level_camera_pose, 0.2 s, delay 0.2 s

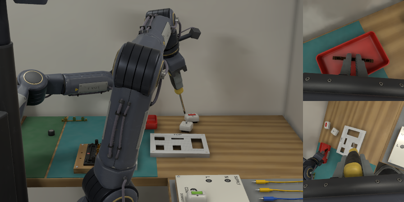R 75 434 1329, 22 87 45, 41 33 -85, 29. L -51 698 1667, 25 86 45, 88 0 -48, 10. Base. Camera 726, 0 35 94, 100 0 0
R519609582522587545541533415029 L487675667525586545588500452010 B500500500

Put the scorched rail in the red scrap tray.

R519609582523587545541533415000 L487676667525586545588500452024
